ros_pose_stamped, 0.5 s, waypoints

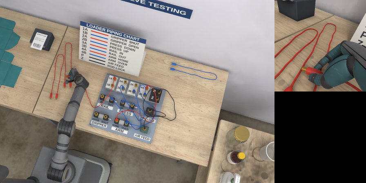R 647 183 8, -19 54 -82, 96 26 -5, 4, tips 13 27 104, 14 48 105, 6 37 54. Base. Camera 109 -419 1957, 28 7 -96, 30 -95 2
pose: {position: {x: 0.6470, y: 0.1835, z: 0.0082}, orientation: {x: -0.585, y: -0.754, z: -0.161, w: 0.253}}
gripper: {position: 0.0035}
thumb: {thumb_x: 0.0131, thumb_y: 0.0265, thumb_z: 0.1041}
index: {index_x: 0.0135, index_y: 0.0482, index_z: 0.1046}
middle: {middle_x: 0.0056, middle_y: 0.0371, middle_z: 0.0540}
base: {forward: 0.0000, left: 0.0000, turn_left: 0.000}

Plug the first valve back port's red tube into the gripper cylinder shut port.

pose: {position: {x: 0.6471, y: 0.1834, z: 0.0084}, orientation: {x: -0.585, y: -0.754, z: -0.161, w: 0.253}}
gripper: {position: 0.0082}
thumb: {thumb_x: 0.0129, thumb_y: 0.0231, thumb_z: 0.1043}
index: {index_x: 0.0133, index_y: 0.0520, index_z: 0.1049}
middle: {middle_x: 0.0055, middle_y: 0.0371, middle_z: 0.0539}
base: {forward: -0.0001, left: 0.0000, turn_left: 0.000}
